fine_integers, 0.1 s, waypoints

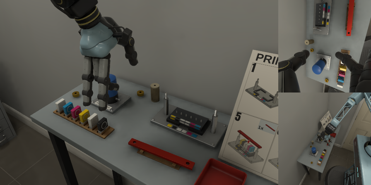R 479 -259 195, 32 -19 -93, -94 9 -34, 77, tips 0 -58 176, 30 125 157, 0 43 178, -30 125 157. Camera -22 -605 536, 71 42 -56, 47 -88 -6
47883,-25911,19493,-19734,22340,-5488,7728,0,-5768,17564,3034,12482,15687,0,4291,17789,-3034,12512,15661

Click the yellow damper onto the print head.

45089,-19609,14780,-19708,22397,-3803,5858,0,-4126,17565,3034,12500,15670,0,3979,17785,-3034,12512,15660
